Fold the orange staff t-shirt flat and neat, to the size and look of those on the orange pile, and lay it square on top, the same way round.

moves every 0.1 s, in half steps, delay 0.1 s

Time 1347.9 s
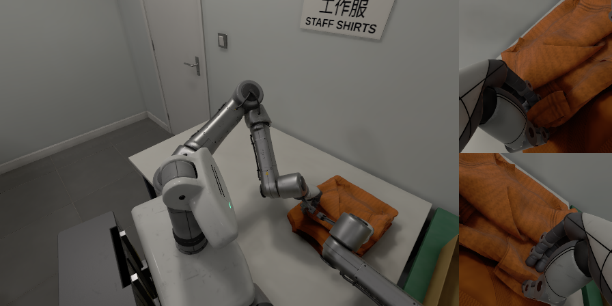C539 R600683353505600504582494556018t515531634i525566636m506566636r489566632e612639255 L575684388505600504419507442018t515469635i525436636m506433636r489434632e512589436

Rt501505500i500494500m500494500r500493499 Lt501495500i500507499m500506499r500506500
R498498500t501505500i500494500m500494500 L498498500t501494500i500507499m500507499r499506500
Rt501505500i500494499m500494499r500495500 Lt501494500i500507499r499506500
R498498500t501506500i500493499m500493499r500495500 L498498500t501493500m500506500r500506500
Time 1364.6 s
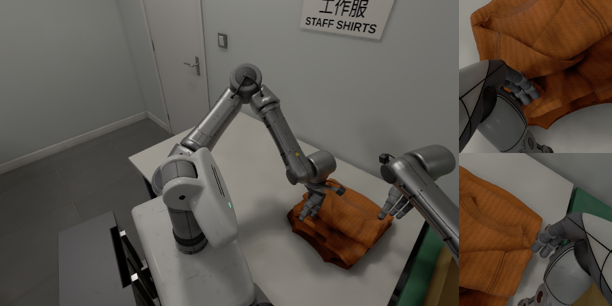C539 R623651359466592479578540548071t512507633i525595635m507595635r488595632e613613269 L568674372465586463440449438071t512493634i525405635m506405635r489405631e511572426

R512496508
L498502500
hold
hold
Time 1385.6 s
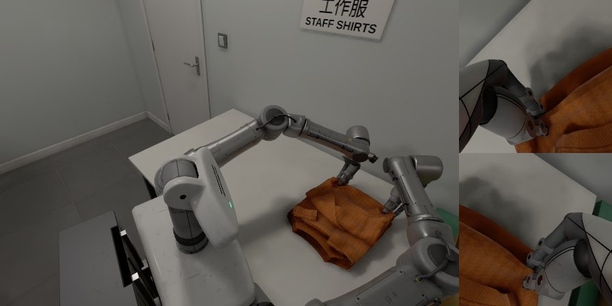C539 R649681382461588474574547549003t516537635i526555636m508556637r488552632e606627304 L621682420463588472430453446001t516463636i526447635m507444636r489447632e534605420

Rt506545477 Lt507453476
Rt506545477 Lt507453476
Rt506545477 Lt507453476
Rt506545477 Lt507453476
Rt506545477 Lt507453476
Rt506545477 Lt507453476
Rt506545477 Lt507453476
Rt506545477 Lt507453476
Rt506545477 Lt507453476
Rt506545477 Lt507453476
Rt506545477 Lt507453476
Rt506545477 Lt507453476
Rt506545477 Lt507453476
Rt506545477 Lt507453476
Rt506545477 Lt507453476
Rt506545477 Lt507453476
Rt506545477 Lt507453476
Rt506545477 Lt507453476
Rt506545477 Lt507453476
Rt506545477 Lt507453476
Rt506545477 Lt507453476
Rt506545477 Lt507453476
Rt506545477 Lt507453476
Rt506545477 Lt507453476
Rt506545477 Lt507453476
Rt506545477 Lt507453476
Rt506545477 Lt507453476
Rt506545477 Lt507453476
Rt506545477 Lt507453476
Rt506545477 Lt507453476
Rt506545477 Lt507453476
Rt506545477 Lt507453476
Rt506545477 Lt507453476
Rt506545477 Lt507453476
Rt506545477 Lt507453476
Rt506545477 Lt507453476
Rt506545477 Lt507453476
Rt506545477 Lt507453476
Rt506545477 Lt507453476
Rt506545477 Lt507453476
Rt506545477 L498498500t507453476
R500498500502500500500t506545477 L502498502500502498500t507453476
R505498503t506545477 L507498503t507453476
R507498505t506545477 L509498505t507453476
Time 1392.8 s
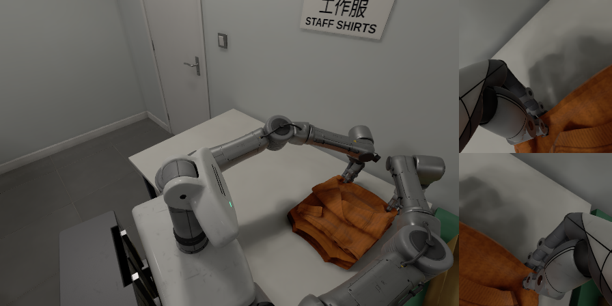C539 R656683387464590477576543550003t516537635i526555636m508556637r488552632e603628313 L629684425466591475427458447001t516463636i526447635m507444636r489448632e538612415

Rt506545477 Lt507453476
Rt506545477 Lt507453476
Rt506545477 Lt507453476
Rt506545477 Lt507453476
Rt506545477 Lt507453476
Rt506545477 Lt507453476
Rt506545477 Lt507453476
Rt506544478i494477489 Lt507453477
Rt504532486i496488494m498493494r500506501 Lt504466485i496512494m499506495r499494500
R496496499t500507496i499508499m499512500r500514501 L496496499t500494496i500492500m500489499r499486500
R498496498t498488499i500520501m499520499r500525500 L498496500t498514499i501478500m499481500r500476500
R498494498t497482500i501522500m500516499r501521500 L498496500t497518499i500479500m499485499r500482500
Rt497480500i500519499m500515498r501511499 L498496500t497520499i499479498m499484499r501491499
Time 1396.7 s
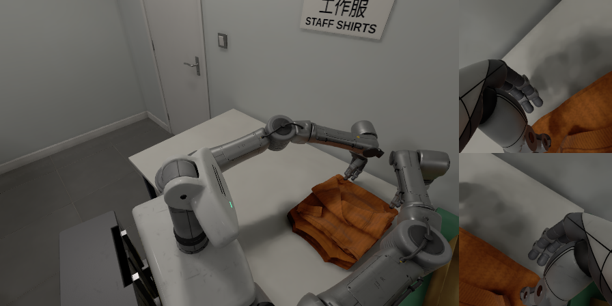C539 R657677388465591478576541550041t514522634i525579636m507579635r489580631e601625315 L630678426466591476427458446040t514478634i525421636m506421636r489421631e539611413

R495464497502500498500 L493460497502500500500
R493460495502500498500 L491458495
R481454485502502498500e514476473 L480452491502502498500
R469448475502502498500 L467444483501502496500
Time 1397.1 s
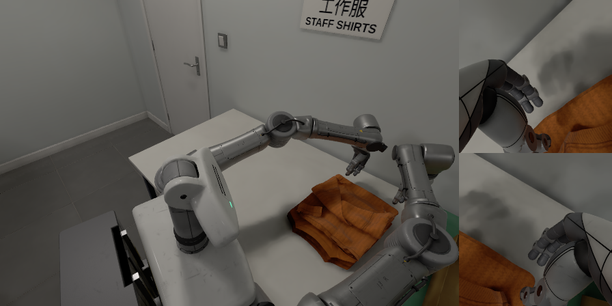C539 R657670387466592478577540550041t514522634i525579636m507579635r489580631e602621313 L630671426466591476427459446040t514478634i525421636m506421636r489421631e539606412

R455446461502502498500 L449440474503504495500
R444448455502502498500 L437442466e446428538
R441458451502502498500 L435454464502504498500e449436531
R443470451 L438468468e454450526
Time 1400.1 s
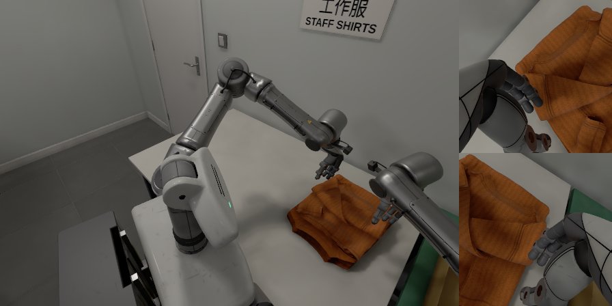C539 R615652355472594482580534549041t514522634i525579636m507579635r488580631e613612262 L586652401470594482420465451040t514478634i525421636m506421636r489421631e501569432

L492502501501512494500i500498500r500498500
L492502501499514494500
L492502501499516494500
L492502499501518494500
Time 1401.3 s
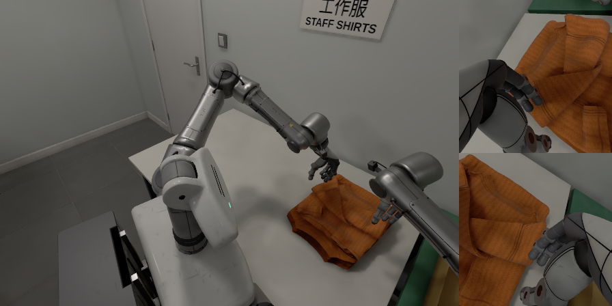C539 R615652355472594482580534549041t514522634i525579636m507579635r488580631e613612262 L583656402479598494404478484044t514479634i525419636m506419636r489418631e492573440

L490510500500526490500
L488510500500526490500
L489510498502526489500
L489512498502526489500
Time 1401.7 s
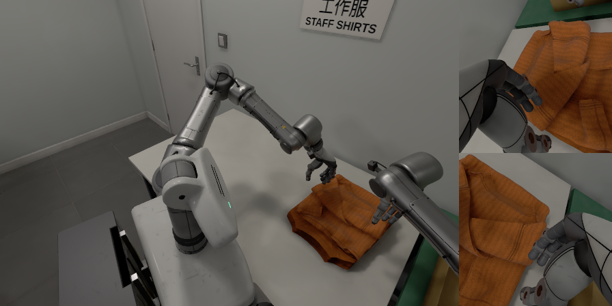C539 R615652355472594482580534549041t514522634i525579636m507579635r488580631e613612262 L581658402485599498401485502044t514479634i525419636m506419636r489418631e488577444

L491512497500528490500e490516512
L491514497500528490500
L491514495498526490500
L491514497497524492500
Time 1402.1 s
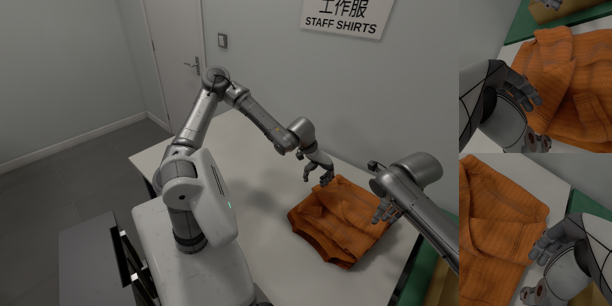C539 R615652355472594482580534549041t514522634i525579636m507579635r488580631e613612262 L580661402493600502403493521044t514479634i525419636m506419636r489418631e485580447

L494514499495524493500
L493514497495522493500
L493516495495522493500
L493516497495522493500
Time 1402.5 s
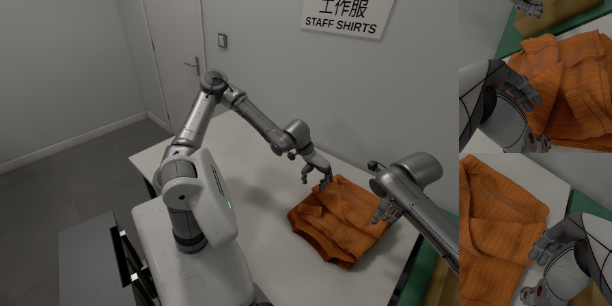C539 R615652355472594482580534549041t514522634i525579636m507579635r488580631e613612262 L579664402498600500407499538044t514479634i525419636m506419636r489418631e482584450

L493516497495522493500
L493516497495522493500
L493516497495520493500
L493518497495520495500
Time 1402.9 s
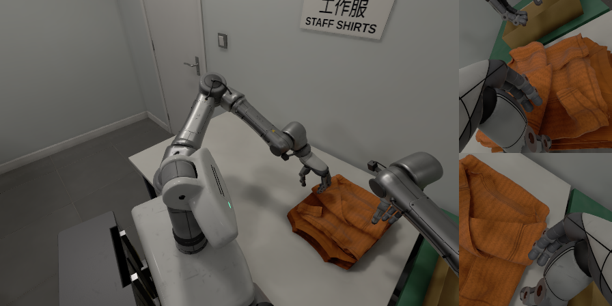C539 R615652355472594482580534549041t514522634i525579636m507579635r488580631e613612262 L579667401503600496415505552044t514479634i525419636m506419636r489418631e481588452

L493518495497520494500e505522507
L493516495497518494500e505524507
L493516497497518494500e504530510
L495516497497518494500
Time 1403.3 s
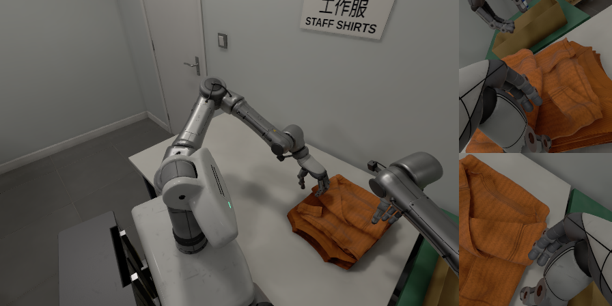C539 R615652355472594482580534549041t514522634i525579636m507579635r488580631e613612262 L578671400507599492423510563044t514479634i525419636m506419636r489418631e481592454

L495514497497516494500
L495514497497514496500
L495512497497514496500
L495510497495512497500
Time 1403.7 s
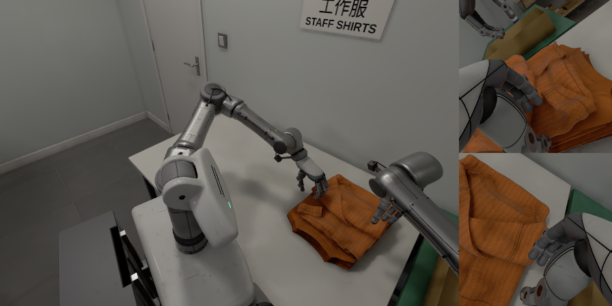C539 R615652355472594482580534549041t514522634i525579636m507579635r489580631e612612263 L577674400509599490431514571044t514479634i525419636m506419636r489418631e480598456

L495510497495512497500
L495510497497510496500
hold
hold
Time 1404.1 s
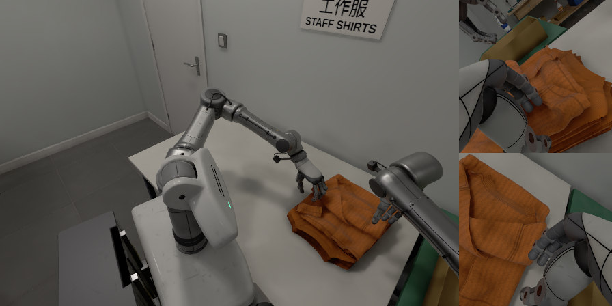C539 R615652355472594482580534549041t514522634i525579636m507579635r488580631e613612262 L577677400511598486438518577044t514479634i525419636m506419636r489418631e480604457

hold
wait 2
L500500500
hold
L500500498
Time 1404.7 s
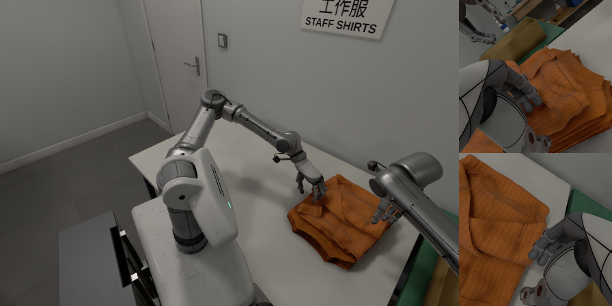C539 R615652355472594482580534549041t514522634i525579636m507579635r488580631e612612263 L577677400511598486439518577044t514479634i525419636m506419636r489418631e480605458

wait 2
L500500498
L502504500
L504510499
L504512499
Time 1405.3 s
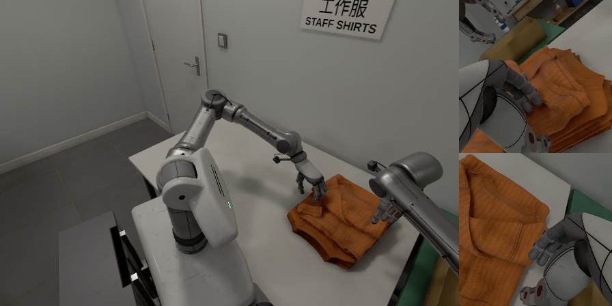C539 R615652355472594482580534549041t514522634i525579636m507579635r488580631e612612263 L577678400511598486439518577044t514479634i525419636m506419636r489418631e481605458

L502514500
L502514498502502500500
L502514498
L499514496e512506498
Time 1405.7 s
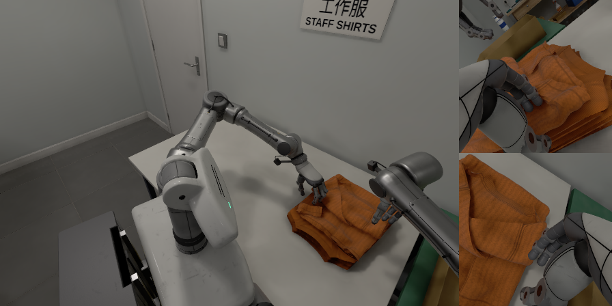C539 R615652355472594482580534549041t514522634i525579636m507579635r488580631e612612263 L578681400511598486439518577044t514479634i525419636m506419636r489418631e482607458

L499514496e510504498
L499514496
L500512498
L498508498
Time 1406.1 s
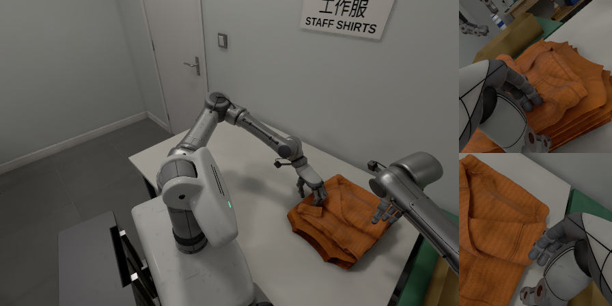C539 R615652355472594482580534549041t514522634i525579636m507579635r488580631e613612262 L579684399511599487439517578044t514479634i525419636m506419636r489418631e484608457

L498504498
hold
hold
Lm501499500
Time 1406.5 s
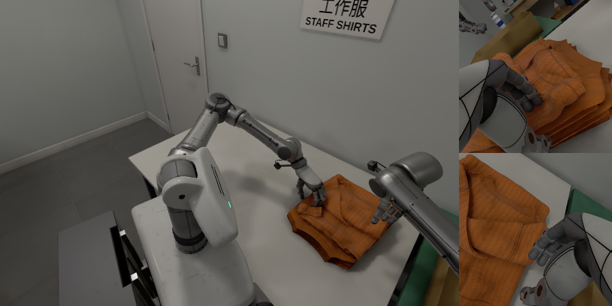C539 R615652355472594482580534549041t514522634i525579636m507579635r488580631e613612262 L579686399511598487439517578044t514479634i525419636m506419636r489418631e484608457

Lt500497500i500502500m500502500r500502500
Lt501494500i500506500m500505500r500505500
hold
Lt501495500i500506500m500505500r500505500
L500500498t501496500i500506500m500505500r500505500
L499500496t501496500i500506500m500506500r500505500
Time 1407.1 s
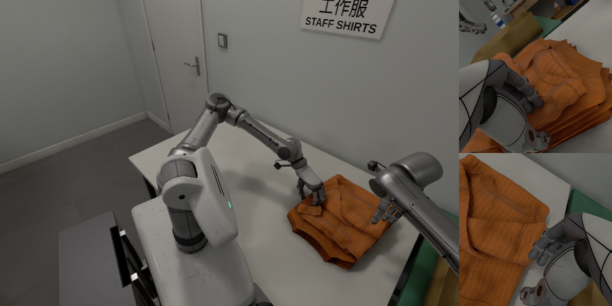C539 R615652355472594482580534549041t514522634i525579636m507579635r488580631e613612262 L579686399511598487439517578033t515474634i525425636m506424636r489423631e484608457

L499500496502498502500t501495500i500506500m500506500r500505500
Lt501495500i500506500m500506500r500505500
Lt501495500i500506500m500506500r500505500
L499500496t501495500i500507500m500506500r500505500
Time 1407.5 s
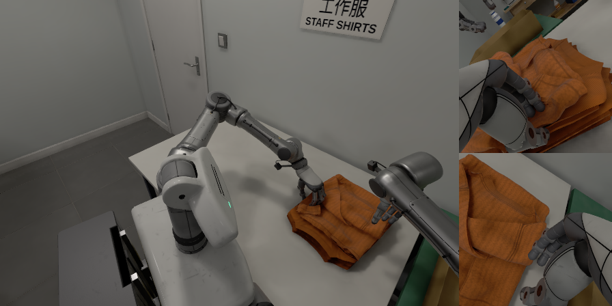C539 R615652355472594482580534549041t514522634i525579636m507579635r488580631e613612262 L579686399510599488438516577022t515469634i525431636m506430636r489429631e485607457

L499500496500500502500t501495500i500507499m500507499r500505500
L500500498502500502500t501494500i500507499m500507499r500505500
L500500498t501494499i500507499m500507499r500505500
L499500496t501493500i500506500m500506500r500505500
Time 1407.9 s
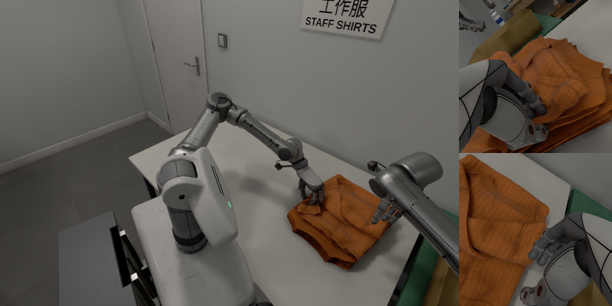C539 R615652355472594482580534549041t514522634i525579636m507579635r488580631e613612262 L579686399509599488438515577011t516465635i525439636m506436636r489435631e485607457

Lt501493500i499506500m500506500r500505500
Li499507499m500507499r500505500
L500500498500500502500t501496499i499507498m500508499r500505500
Lm500509498r500506500
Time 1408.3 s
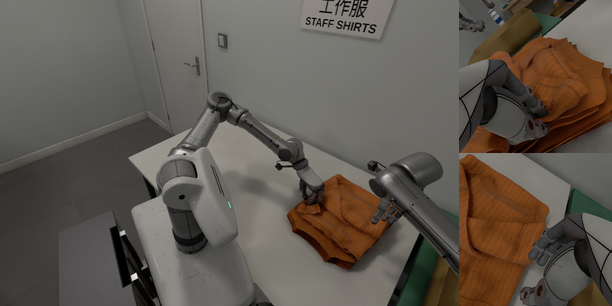C539 R615652355472594482580534549041t514522634i525579636m507579635r488580631e613612262 L579686399510599488438515577005t516463636i525443637m507440637r489441632e486607456

Lt502485496i498508497m500505497r500506500
L498502498502500500500t504468489i496514494m499508495
Lt506455479i494522489m499511492
Lt507454476i494525488m499514492
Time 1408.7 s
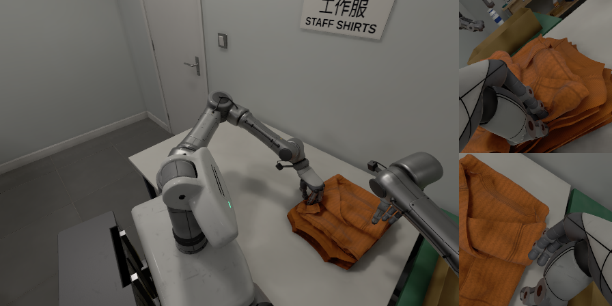C539 R615652355472594482580534549041t514522634i525579636m507579635r488580631e613612262 L579686398509599489438514577002t516462636i525445636m507443637r489446632e486607456

Lt506456476i494526487
Lt506456476
L496500501t506456477
L496496501t506456477
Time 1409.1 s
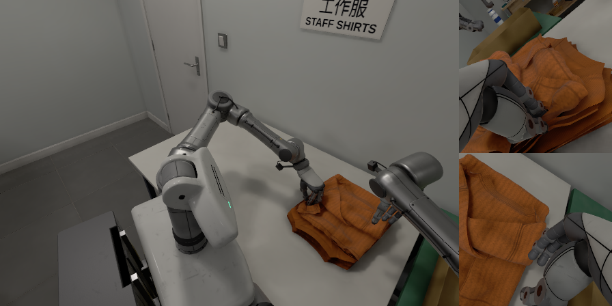C539 R615652355472594482580534549041t514522634i525579636m507579635r488580631e613612262 L579686398509599489439514578000t517460635i525444636m510443636r489446633e486607456

L496492501t506456477i493526487
L496490501t506456477
L498486498t506456477
L498484498t506456476
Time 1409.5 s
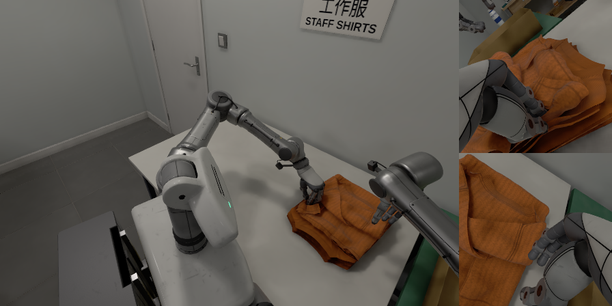C539 R615652355472594482580534549041t514522634i525579636m507579635r488580631e613612262 L579685399509599489438514577000t517460635i526444636m510443636r489446633e486606456

L498482498500500502500t506456476
L498480500t506456476
L500480500t506456476
L500480500t506456477
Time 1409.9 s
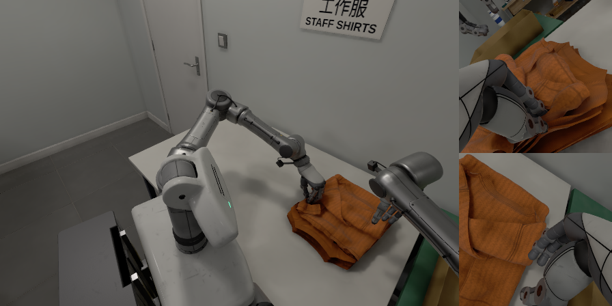C539 R615652355472594482580534549041t514522634i525579636m507579635r488580631e613612262 L579681399508599489438513577000t517459635i526444636m510442636r489447632e485605456

L502482498t506456477
L502482500t506456477e504494497
L502484500t506456477e506494497
L502486500t506456477e506496497
